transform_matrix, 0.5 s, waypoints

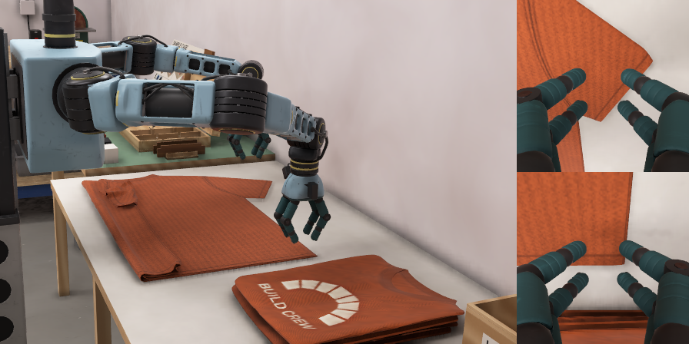R 504 -232 51, 0 0 -100, 100 0 0, 30, tips 19 -23 131, 19 23 131, -19 23 131, -19 -23 131. L 586 268 96, -1 0 -100, 100 0 -1, 32, tips 19 24 131, 19 -24 131, -19 -24 131, -19 24 131. Base. Camera -152 -1505 599, 38 88 -28, 92 -39 3
right matrix: -0.001 1.000 -0.003 0.504 1.000 0.001 -0.002 -0.232 -0.002 -0.003 -1.000 0.051; gripper: 0.030; thumb: 0.019 -0.023 0.131; index: 0.019 0.023 0.131; middle: -0.019 0.023 0.131; ring: -0.019 -0.023 0.131
left matrix: -0.001 1.000 -0.008 0.586 1.000 0.001 -0.002 0.268 -0.002 -0.008 -1.000 0.096; gripper: 0.032; thumb: 0.019 0.024 0.131; index: 0.019 -0.024 0.131; middle: -0.019 -0.024 0.131; ring: -0.019 0.024 0.131
base: 0.000 0.000 0.000

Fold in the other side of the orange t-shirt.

right matrix: -0.001 1.000 -0.002 0.505 1.000 0.001 -0.002 -0.233 -0.002 -0.002 -1.000 0.025; ring: -0.019 -0.023 0.132
left matrix: -0.001 1.000 0.002 0.617 1.000 0.001 0.001 0.268 0.001 0.002 -1.000 0.030
